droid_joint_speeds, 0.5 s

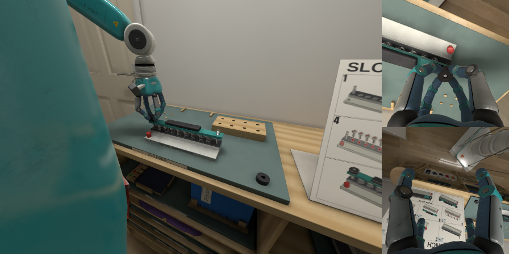R joints 127 61 -104 112 -54 76 155, 383 -167 318, 0 0 -100, 0 100 0, 126, tips 0 -73 123, 72 0 123, 0 72 123, -72 0 123. L joints 48 115 -77 131 -90 55 -145, 254 481 95, 0 -1 -100, -100 -9 0, 22, tips 0 17 122, 17 0 122, 0 -18 122, -18 0 122. Torso joints 484. Base. Head 55 28. Camera 128 75 265, 51 72 -47, 82 -57 0

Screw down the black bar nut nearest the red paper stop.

[0.00, 0.00, 0.00, 0.00, 0.00, 0.00, 0.00, 0.00, 0.000, 0.000, 0.000, 0.000, 0.000, 0.000, 0.000, 0.000, 0.000, 0.000, 0.000, 0.000, -0.02, 0.00, 0.03, -0.01, 0.01, 0.01, -0.65, 0.95, 0.000, 0.005, 0.004, 0.007, 0.000, 0.005, 0.000, -0.012, 0.008, -0.008, 0.000, 0.005, 0.000, 0.000, 0.000, 0.000, 0.00, 0.00]
